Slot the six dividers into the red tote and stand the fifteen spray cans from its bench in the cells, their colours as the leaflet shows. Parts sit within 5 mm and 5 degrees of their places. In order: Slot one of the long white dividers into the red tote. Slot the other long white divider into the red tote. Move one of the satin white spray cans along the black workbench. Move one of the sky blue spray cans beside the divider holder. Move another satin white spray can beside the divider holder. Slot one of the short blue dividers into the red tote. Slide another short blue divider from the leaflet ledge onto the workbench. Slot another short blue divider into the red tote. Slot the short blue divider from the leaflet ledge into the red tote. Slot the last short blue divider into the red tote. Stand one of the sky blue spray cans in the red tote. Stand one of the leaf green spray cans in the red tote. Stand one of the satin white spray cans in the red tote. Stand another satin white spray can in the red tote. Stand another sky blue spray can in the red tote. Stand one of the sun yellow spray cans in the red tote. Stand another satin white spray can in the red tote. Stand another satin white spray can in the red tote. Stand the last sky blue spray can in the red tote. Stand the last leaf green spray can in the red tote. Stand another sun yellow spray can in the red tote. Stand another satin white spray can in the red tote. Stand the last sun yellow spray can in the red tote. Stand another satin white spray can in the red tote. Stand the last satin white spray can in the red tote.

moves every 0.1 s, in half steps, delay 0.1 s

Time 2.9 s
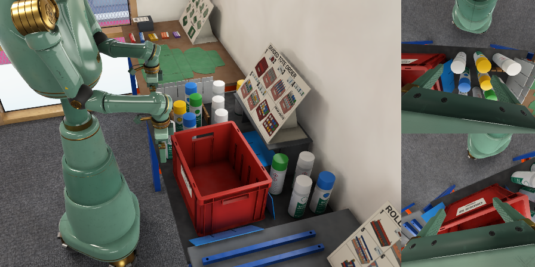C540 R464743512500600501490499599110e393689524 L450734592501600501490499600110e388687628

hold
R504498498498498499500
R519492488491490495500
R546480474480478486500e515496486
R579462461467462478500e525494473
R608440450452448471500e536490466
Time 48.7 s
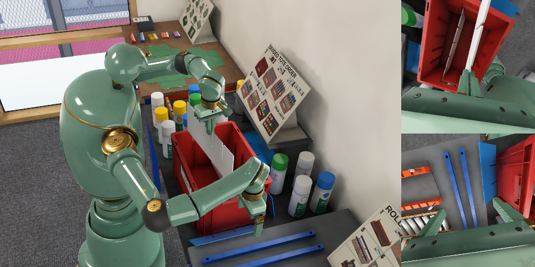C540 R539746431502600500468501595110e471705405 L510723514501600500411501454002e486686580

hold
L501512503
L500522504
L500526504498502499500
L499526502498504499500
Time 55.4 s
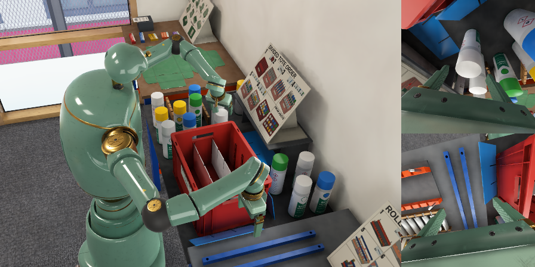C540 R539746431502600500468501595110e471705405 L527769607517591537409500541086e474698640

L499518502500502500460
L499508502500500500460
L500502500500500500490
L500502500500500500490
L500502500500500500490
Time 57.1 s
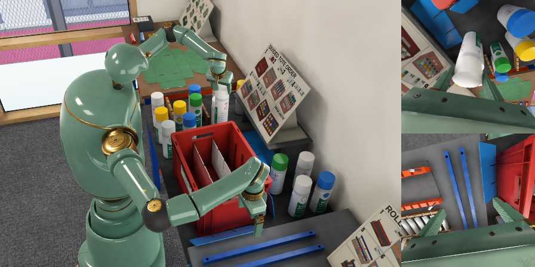C540 R539746431502600500468501595110e471706405 L526731608517591537409500542063e466677639

L487388525501502498500
L481394540
L475406555
L465432575
L460460590
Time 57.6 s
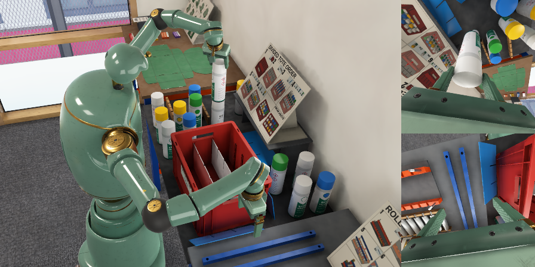C540 R539746431502600500468501595110e471706405 L521707618518591537410500543063e456666640

L465482602
L478492608500502500500e450526549
L495496611e465528540
L508498612e478522526
L524498609e495516513
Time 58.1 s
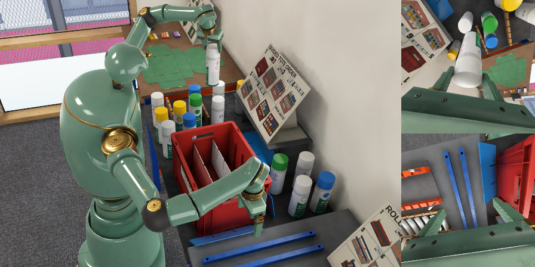C540 R539746431502600500468501595110e471705405 L516704647518592536410500544063e442669653

L535498606
L546498604
L549500601
L551510598503502499500
L552524593
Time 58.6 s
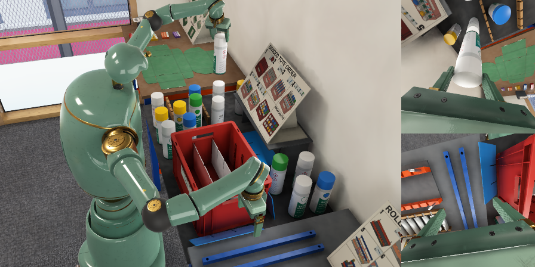C540 R539746431502600500468501595110e471705405 L529705677518592535410500544063e450674651

L549546587
L542566574
L531584558
L520596540
L510606522
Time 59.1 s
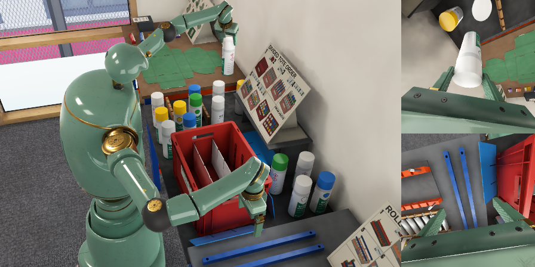C540 R539746431502600500468501595110e471705405 L539725695518592536410500544063e463687648

L504610509
L501612503500502500500
L498612499
L497610498
L497608498
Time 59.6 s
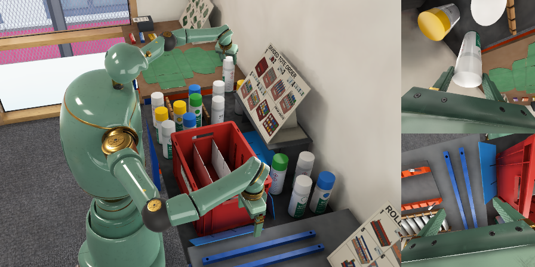C540 R539746431502600500468501595110e471705405 L540752697519591536411501545063e461698653

L498592496
L497570498
L497544498
L497526498
L499512497
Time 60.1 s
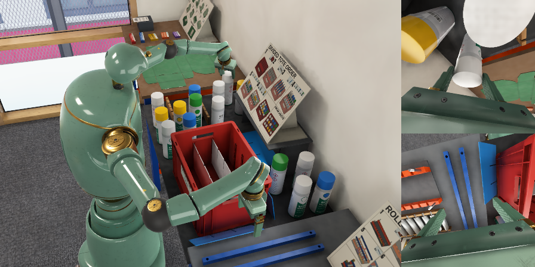C540 R539746431502600500468501595110e471705405 L540772697519591536411500545063e462709653

hold
hold
hold
L500498500500500500500
hold
hold
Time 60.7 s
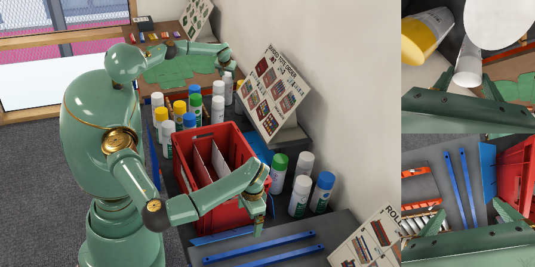C540 R539746431502600500468501595110e471705405 L540772696518591537411499545063e463709653

hold
L498496499
hold
hold
hold
L498496499500500500517
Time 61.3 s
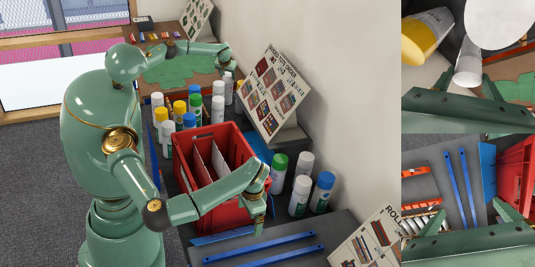C540 R539746431502600500468501595110e471705405 L540772696518591537411500545063e463709653

L500498500
hold
L498486499
L497462501
L491440492497496501500
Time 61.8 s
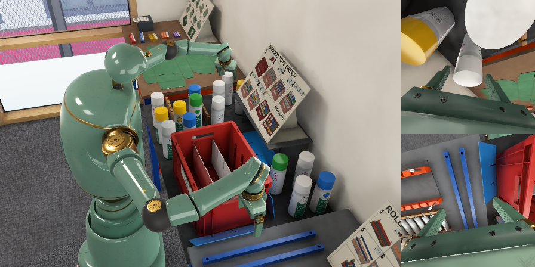C540 R539746431501600500468501595110e471705405 L540771696518591537411500545080e463708653

L484430476495490501500
L470442449492484502500
L455466420489478503500
L446484403487476502500
L443492399486474501503
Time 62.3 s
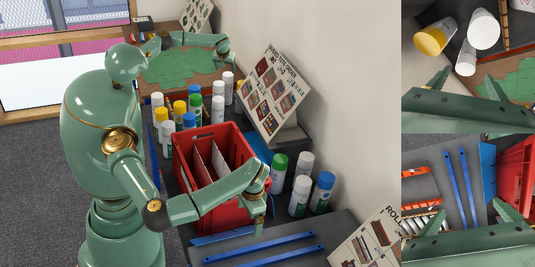C540 R539746431501600500468501595110e471705405 L534757686514593534406501535080e455698657

L443496399485474502500
L444498397485476502500
L443498396486476501500
L443498396486476501500
L443498396486476504500
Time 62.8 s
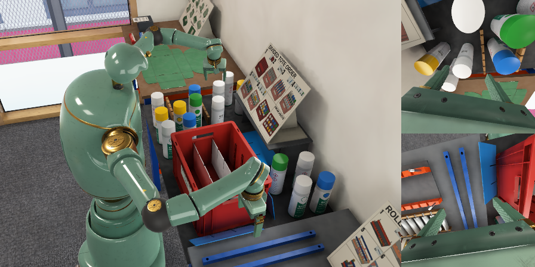C540 R539746431501600500468501595110e471705405 L518755656507597524401505510083e444695663

L444500397486476504500
L446500396486476501500
L444500395486476501500
L444500395485476502500
L446500396485476502503
